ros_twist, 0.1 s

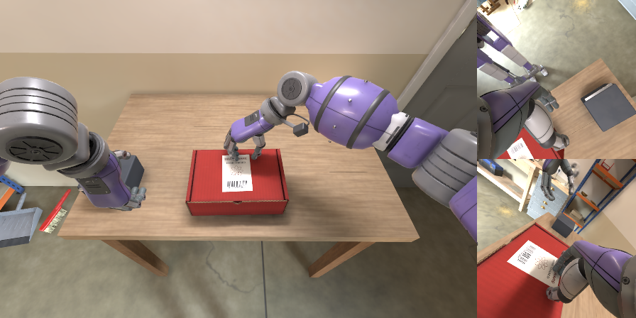R 519 -19 94, 0 1 -100, -2 100 1, 33, tips 15 23 124, 21 71 125, 4 70 125, -12 72 121. L 397 226 186, 74 1 -67, 67 1 74, 57, tips 15 -11 124, 21 -82 125, 4 -83 125, -13 -83 122. Base. Head 0 52. Camera 153 0 548, 62 0 -79, 0 -100 0

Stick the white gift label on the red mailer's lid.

right_twist: {linear: {x: 0.000, y: 0.000, z: 0.000}, angular: {x: 0.00, y: 0.00, z: 0.00}}
right_gripper: {position: 0.037}
right_thumb: {thumb_x: 0.000, thumb_y: 0.000, thumb_z: 0.000}
right_index: {index_x: 0.000, index_y: 0.000, index_z: 0.000}
right_middle: {middle_x: 0.000, middle_y: 0.000, middle_z: 0.000}
right_ring: {ring_x: 0.000, ring_y: 0.000, ring_z: 0.000}
left_twist: {linear: {x: 0.000, y: 0.000, z: 0.000}, angular: {x: 0.00, y: 0.00, z: 0.00}}
left_gripper: {position: 0.057}
left_thumb: {thumb_x: 0.000, thumb_y: 0.000, thumb_z: 0.000}
left_index: {index_x: 0.000, index_y: 0.000, index_z: 0.000}
left_middle: {middle_x: 0.000, middle_y: 0.000, middle_z: 0.000}
left_ring: {ring_x: 0.000, ring_y: 0.000, ring_z: 0.000}
cmd_vel: {linear: {x: 0.000, y: 0.000}, angular: {z: 0.00}}
head: {pan: 0.00, tilt: 0.00}
